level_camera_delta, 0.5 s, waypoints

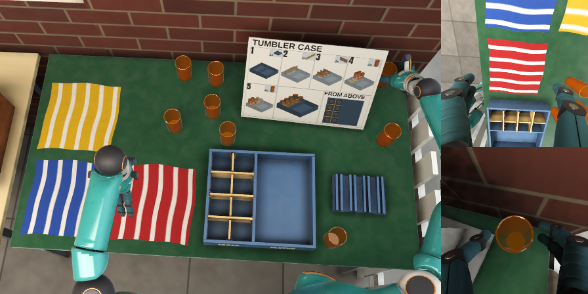R 556 1381 764, -17 72 67, 97 0 25, 79, tips 0 -49 145, 12 48 146, -12 47 146. L -263 1233 324, -1 100 0, 5 0 100, 126, tips 0 75 145, 12 -74 147, -12 -74 147. Base. Camera 1461, -1 94 34, 100 1 0

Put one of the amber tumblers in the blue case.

R500500500500500500468t500518500i500482500m500482500 L500500500 B500500500
